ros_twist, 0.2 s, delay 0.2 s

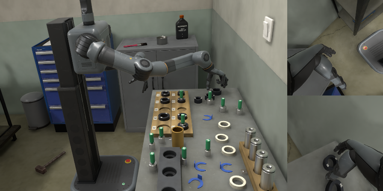R 748 -11 897, 0 0 -100, 93 36 0, 80, tips 17 -2 124, 28 95 125, 6 95 125, -13 40 66. L 239 316 776, -62 9 -78, -78 -5 62, 96, tips 17 13 122, 29 -106 123, 6 -107 125, -18 -107 121. Base. Camera 492 -1485 1543, -10 90 -42, 99 8 -8

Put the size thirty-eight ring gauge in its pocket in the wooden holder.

right_twist: {linear: {x: 0.004, y: -0.002, z: -0.051}, angular: {x: 0.00, y: 0.00, z: 0.00}}
right_gripper: {position: 0.070}
right_thumb: {thumb_x: 0.000, thumb_y: 0.005, thumb_z: 0.000}
right_index: {index_x: 0.000, index_y: 0.000, index_z: 0.000}
right_middle: {middle_x: 0.000, middle_y: 0.000, middle_z: 0.000}
right_ring: {ring_x: 0.000, ring_y: 0.000, ring_z: 0.000}
left_twist: {linear: {x: 0.000, y: 0.000, z: 0.000}, angular: {x: 0.00, y: 0.00, z: 0.00}}
left_gripper: {position: 0.096}
left_thumb: {thumb_x: 0.000, thumb_y: 0.000, thumb_z: 0.000}
left_index: {index_x: 0.000, index_y: 0.000, index_z: 0.000}
left_middle: {middle_x: 0.000, middle_y: 0.000, middle_z: 0.000}
left_ring: {ring_x: 0.000, ring_y: 0.000, ring_z: 0.000}
cmd_vel: {linear: {x: 0.000, y: 0.000}, angular: {z: 0.00}}
